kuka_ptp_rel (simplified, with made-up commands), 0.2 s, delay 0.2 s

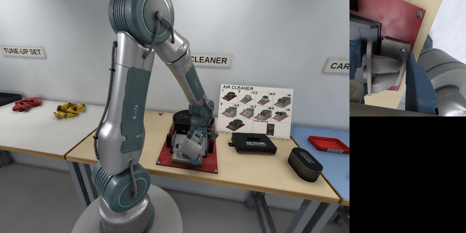R joints 62 9 135 -4 42 -121, 174 -296 43, -9 7 -99, -88 47 12, 90. Torso joints 108. Base. Camera -322 -41 536, 85 -27 -45, -29 -96 2

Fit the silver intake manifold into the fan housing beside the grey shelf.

PTP_REL {A1 0.09, A2 -0.59, A3 -0.20, A4 0.05, A5 0.77, A6 -0.16}
